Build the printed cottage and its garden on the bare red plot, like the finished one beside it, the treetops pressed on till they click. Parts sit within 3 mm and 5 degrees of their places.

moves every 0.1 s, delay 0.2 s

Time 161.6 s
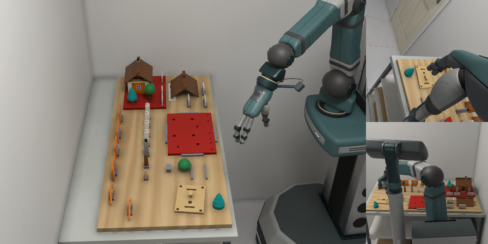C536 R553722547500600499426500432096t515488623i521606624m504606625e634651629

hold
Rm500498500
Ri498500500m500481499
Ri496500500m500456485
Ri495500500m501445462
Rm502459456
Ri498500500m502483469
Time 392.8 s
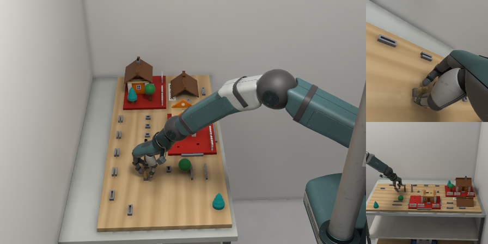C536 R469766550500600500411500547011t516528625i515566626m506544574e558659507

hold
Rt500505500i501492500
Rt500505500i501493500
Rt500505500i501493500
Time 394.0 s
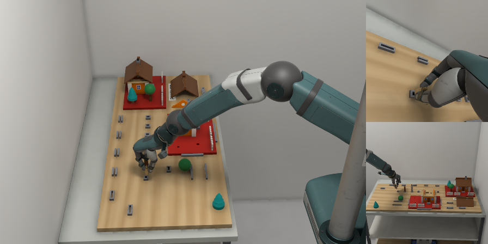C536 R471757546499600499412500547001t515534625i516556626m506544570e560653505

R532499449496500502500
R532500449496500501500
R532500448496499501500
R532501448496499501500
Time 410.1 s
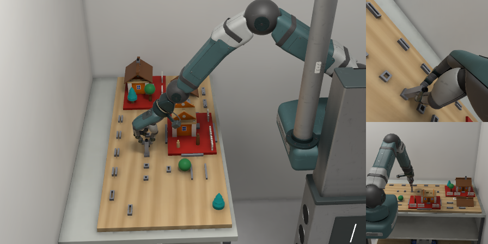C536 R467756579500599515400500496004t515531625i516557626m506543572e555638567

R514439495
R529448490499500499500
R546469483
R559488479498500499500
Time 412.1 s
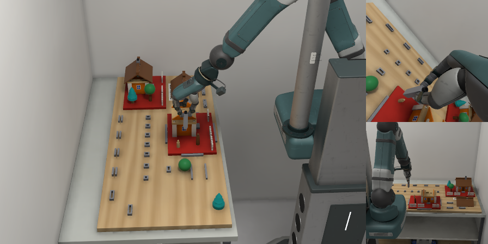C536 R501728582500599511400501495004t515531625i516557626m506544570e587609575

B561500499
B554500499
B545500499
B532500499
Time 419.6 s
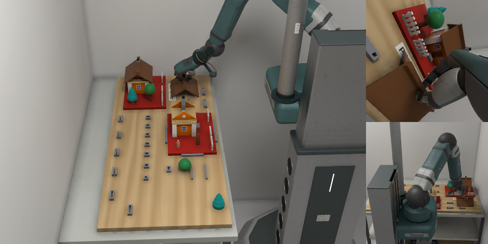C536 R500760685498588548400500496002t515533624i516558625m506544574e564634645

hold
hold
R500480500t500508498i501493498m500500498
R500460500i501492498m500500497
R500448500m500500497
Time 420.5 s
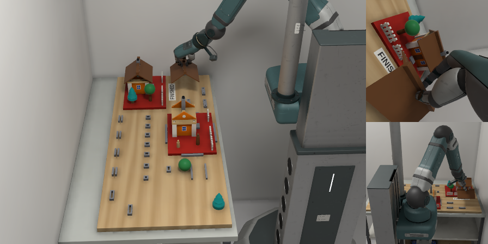C536 R500740685498588548400500495001t515534624i516557626m507544566e573622640

R496491498
hold
hold
B499500500
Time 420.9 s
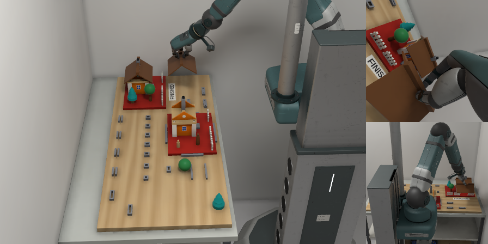C536 R497732684498588547400501494001t515535624i516557626m507545564e578618636

B493500500
B482500500
B469500500
B457500500
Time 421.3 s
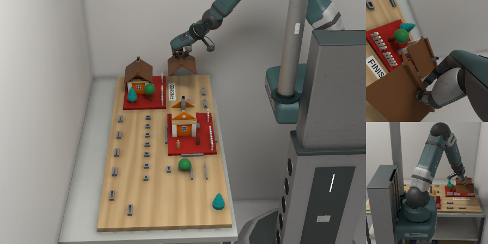C536 R497732682498589546400501494001t515535624i516557626m507545563e578618635

B447500500
B439500500
B434500500
B432500500
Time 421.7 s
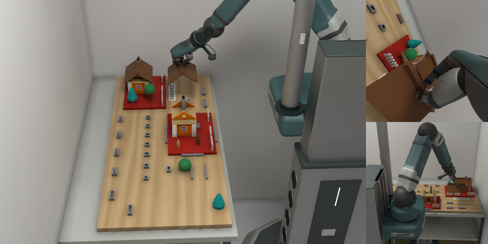C536 R498732664498588547400501494001t515535624i516557626m507545563e578618619

B433500500
B436500500
B442500500
B452500500
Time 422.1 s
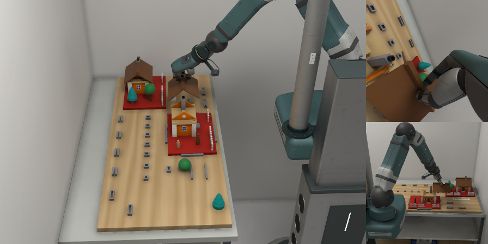C536 R499732636498588547400501494001t515535624i516557626m507545563e579618592

B463500500
B476500500
B489500500
hold
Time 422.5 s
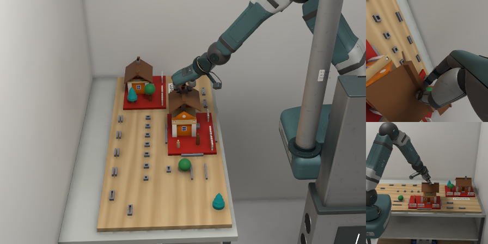C536 R500732618498588547400501494001t515535624i516557626m507545563e580618572

hold
hold
hold
hold
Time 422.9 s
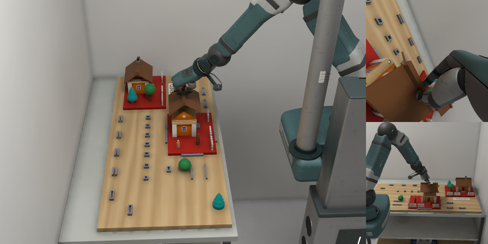C536 R500732617498588547400501494001t515535624i516557626m507545563e580618569

hold
R500504500500501502500
R501508499500501504500
R501511499501501504500
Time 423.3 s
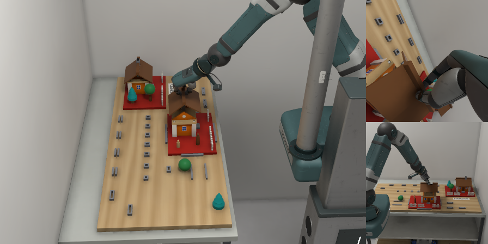C536 R499732617498588547400501494001t515535624i516557626m507545563e580618569

R501510499501501504500
R501509499500501503500
R500507500
hold
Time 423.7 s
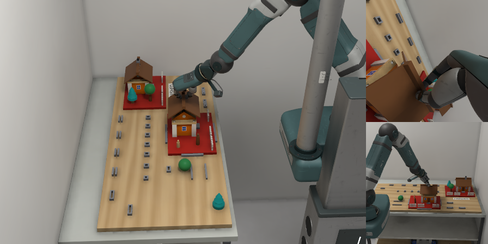C536 R500736616494588548400495496001t515535624i516557626m507545563e578619570

hold
hold
R501506500t501507498m500500499
R501513500t501506499i501493498
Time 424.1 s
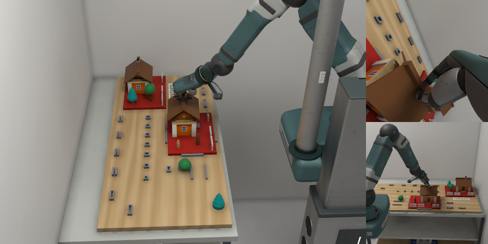C536 R499738616494588547400495497001t515535624i516557626m507545563e577620570

R500514500t501505499m500499501
R500510500i501494498m500499502
R500505499t501505499i501495498m500499503
hold
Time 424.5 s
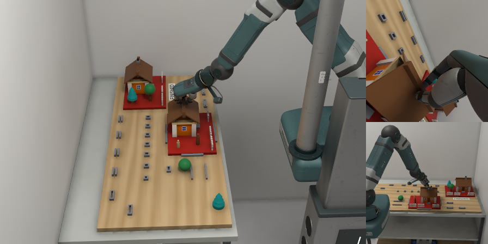C536 R499742616494588547400495497002t515534624i516557626m507545564e575623572

Rm500500502
hold
Rt500503499i500497499
Rt500501500i500499500
Rt500499500i500501500m500500499
R501499500t500497500i500503500
Rt500495500i499505500
R500498500t500494500i499508500m500499503
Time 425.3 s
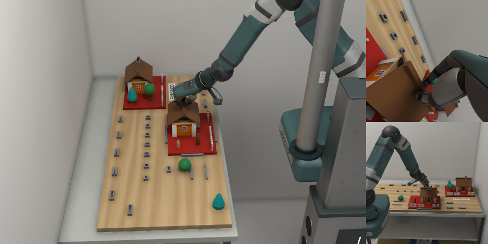C536 R499743616494588547400495497003t515533625i516558626m507544567e574623572

R500497500t500497500i499505500m500498504
R500492500m500498504
R500488500m500499503
R500489500
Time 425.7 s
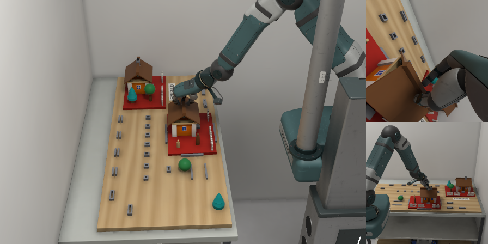C536 R500742616494588547400495497011t515528625i515565626m507543568e575623572

Rm500500502
hold
Rm499501502
hold
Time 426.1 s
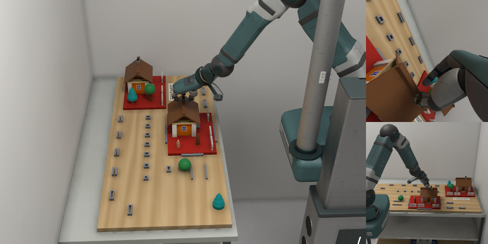C536 R500739616494588547400495497011t515528625i515565626m507542572e577621571

Rt500496501i500506501m499500505
Rt500484502i500519502m499503521
Rt500471501i505531501m499523543
Rt500466498i505530498m499555545
Rt500475496i504521496m500554528
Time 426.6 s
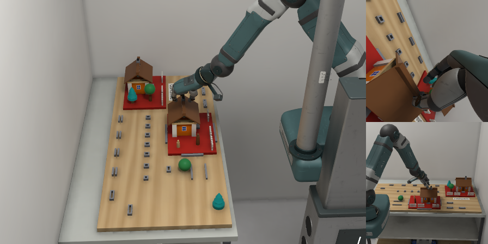C536 R500739616494588547400495497027t515518626i515579628m505542587e577621571

Ri505510497m502541508
Rm502519500
hold
Rt500501501i501500500m500499500
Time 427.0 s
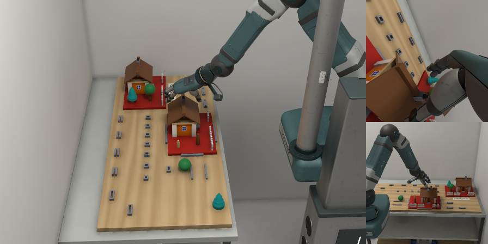C536 R500739616494588547400495497096t515489623i522604625m506602626e577621571

R504496488498500500500t500517502i501490500m500488500
R510490469495500501500
R515489451492500501500t501512501i500492499m500488500
R517494443491499501500i500492499m500488500
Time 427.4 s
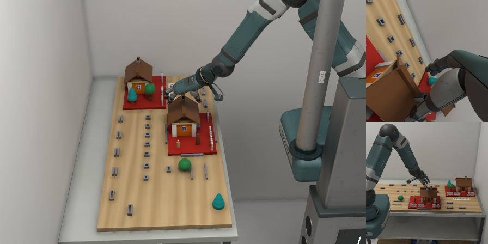C536 R500738613493589546400494497087t514495624i524595627m506598625e577620570

R517499440490499500500t500500498i500489500m500488500
R517500439490498499500t500501498i500488500m500488500
R517499439490498499500t500506499i500495500m500495500
R517499438490497499500t500510500i500496500m500495500
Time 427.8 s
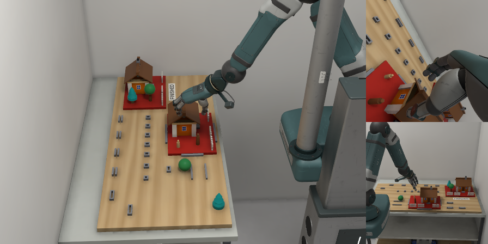C536 R507736590492594534400493496064t515504625i524584625m506584625e583614561

R517500438490497498500t500510500m500498500
R516500438490496498500t500501500i500496500m500496500
R516500437491496497500t500503500i500499500m500499500
R517500437491495497500i500498500m500499500
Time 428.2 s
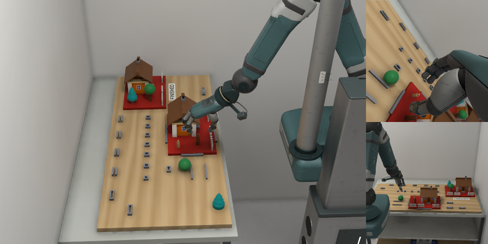C536 R514736565493597522400494493049t515514625i524578626m506578625e589609552

R517500437491494497500t500504500m500499500
R517500436491494496500t500502500i500501500m500501500
R516506438492494496500
R515515442493494496500i500501500
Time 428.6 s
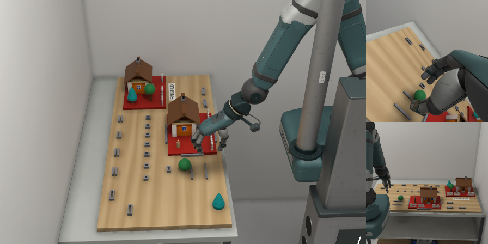C536 R520736544495599511401496488046t515516625i524576626m506576625e593607545

R511532456495496497500
R506549474497498498500
R502545489
R501524496
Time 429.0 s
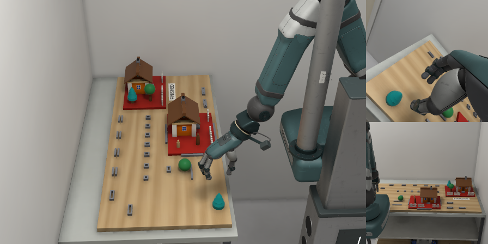C536 R526744521500600501402500480046t515516625i524577626m506577625e589609537

R501505498
hold
R500500500500500500500
R499512500
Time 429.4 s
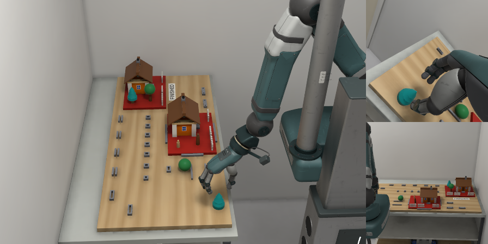C536 R527754520500600500402500480046t515516625i524577626m506577625e577616534

R501529499
R501536499
R500528499
R500514500
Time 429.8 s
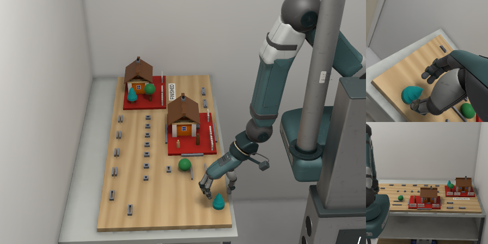C536 R527761520500600500402500479046t515516625i524577626m506577625e572620533

R501505500
hold
R500500500
Rt500502500i500499500m500498500
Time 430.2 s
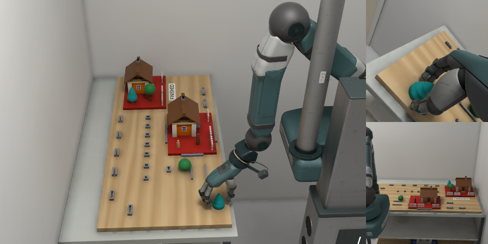C536 R527767519500600500402500479046t515516625i524577626m506577625e565627531

Rt500505500i500495500m500495500
Rt500505500i500495500m500495500
Rt500505500i500495500m500495500
Rt500505500i500495500m500495500
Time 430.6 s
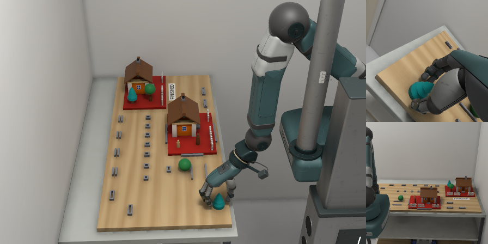C536 R527767519500600500402500479040t516519625i524574626m506574625e565627531

Rt500505500i500495500m500495500
Rt499505500i500495500m500495500
Rt499505500i500495500m500495500
Rt500503500i500494500m500499500
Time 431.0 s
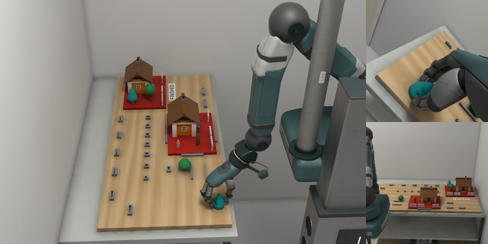C536 R527767519500600500402500479028t516525625i524568626m506568625e565627531

Rt500501500i500494500
Rt500506498i500498499m500497498
Rt501510497i499497498m500495498
Ri499498499m500496499
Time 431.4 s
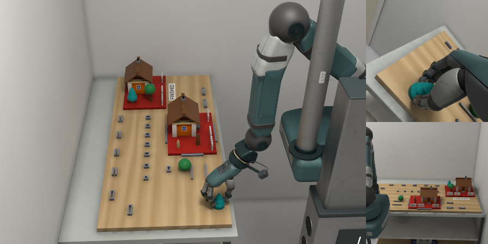C536 R527767519500600500402500479025t515526625i524564626m506567626e565627531

R500484501t501508498
R498460504500501500500
R492454518500505500500t501508498i499495498m500495498
R483467539500511500500t501509498
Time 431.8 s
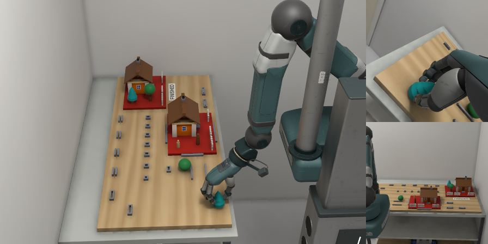C536 R526763520500600500402500480023t515528624i524566626m506566626e567625532

R474485555500516499500m500494498
R470495561500517500500
R471499563500516500500
R472500565501516500500
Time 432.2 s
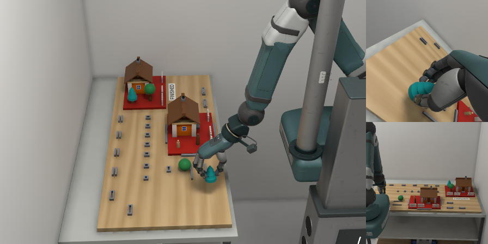C536 R519751535501600500400501496023t515528624i524565625m507566625e578615540

R471500566501515500500
R471501567501514500500
R471501566501513500500
R471501566501512501500
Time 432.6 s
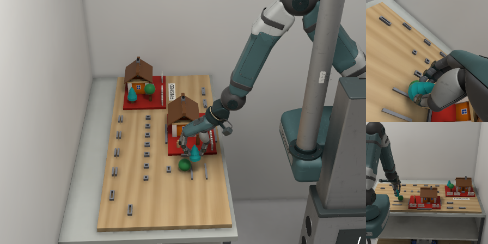C536 R507751560501600499402501517023t515528624i524565625m507566625e574618551

R475507557501510501500
R482516543500507500500
R491517525500504500500
R497510512
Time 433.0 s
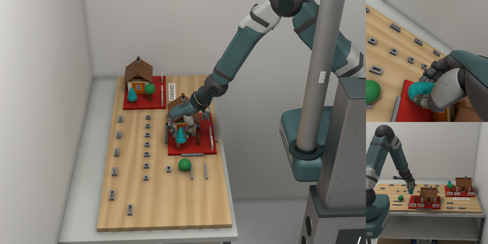C536 R497752584501600500405501532023t515528624i524565625m507566625e570624562

R500502504
hold
hold
hold
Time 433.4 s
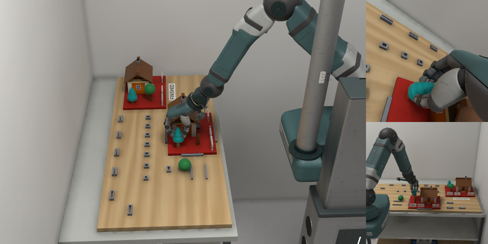C536 R495756588501600500406501535023t515528624i524565625m507566625e566628566

R501501500503497501500
R501501499506494502500
R501502498507492503500
R501502498507493503500
R500504499
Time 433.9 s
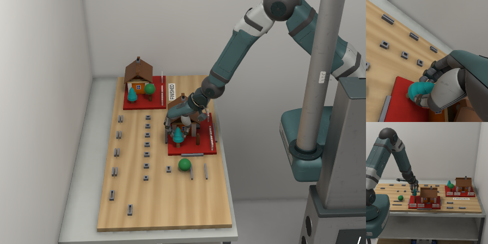C536 R495756588499600504405498531023t515528624i524565625m507566625e566628566

R500505499
hold
hold
R501500500
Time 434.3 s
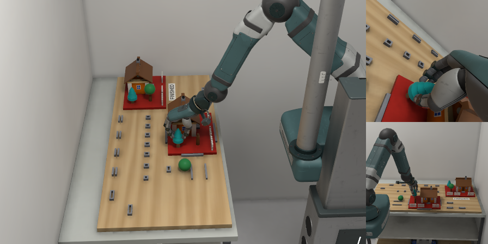C536 R495757588496599509403494524023t515528624i524565625m507566625e565629566

hold
hold
hold
R500503500
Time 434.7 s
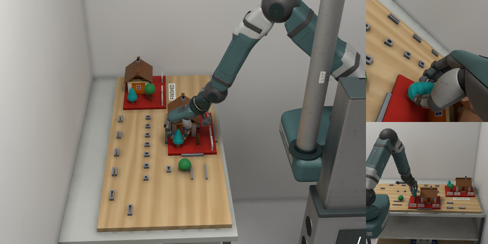C536 R495758588496599509403494524023t515528624i524565625m507566625e565629566

R500507500
R500509500
R500510500
R501513500
R501515499500499499500i500497500m500496499
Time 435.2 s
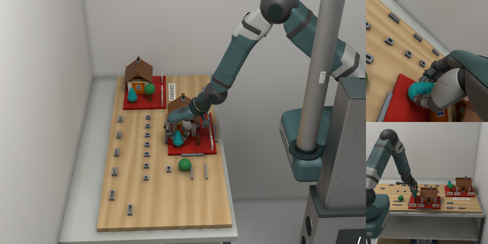C536 R495759588496599509403494524023t515527624i523565625m507566625e564630566

R501515499t501508499
hold
R501514500
hold
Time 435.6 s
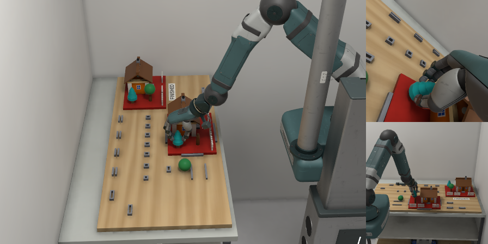C536 R495760588495599510403493524024t514527624i524565625m507567625e564631566

R501513500
R501508500
R501502500
R501502500
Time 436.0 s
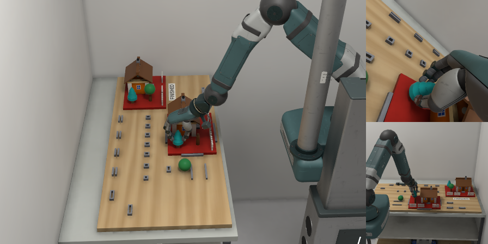C536 R495760588495599510403493524024t514527624i524565625m507567625e564631566

hold
hold
R500500500
hold
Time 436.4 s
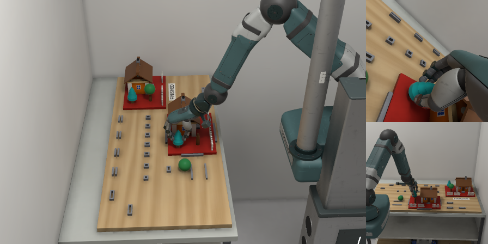C536 R495759588496599510403494524023t514528624i524565626m507567626e564631566

hold
hold
R500500500
hold
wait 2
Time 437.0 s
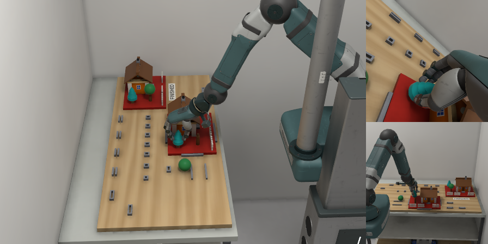C536 R495759588496599510403494524023t514528625i524565626m507567626e564630566

Rt500505499i500498499m500497499
Rt500501500i500499500m500499500
Rt500499500i500501500m500501500
Rt500497500i500504500m500504500
Rt500495500i500507500m500506500
Rt501483500i500517500m500515500
Rt501486500i500514500
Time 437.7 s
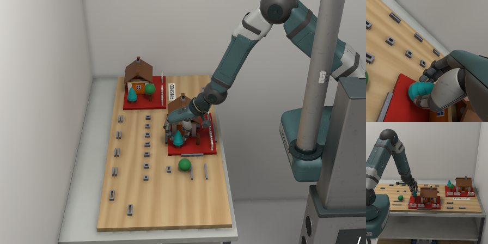C536 R495759588496599510403494524028t514525625i524568626m507569626e565630566

Rm500508499
Rt500498499
hold
R500497500i499500500
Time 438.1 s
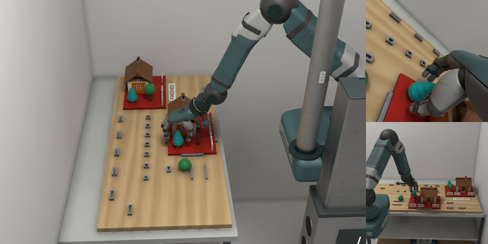C536 R495759588496599510403494524056t515511625i524583626m507582625e564630566

R500486500
R501474500
R501466500
R502466495500499500500
R505473475502492498500
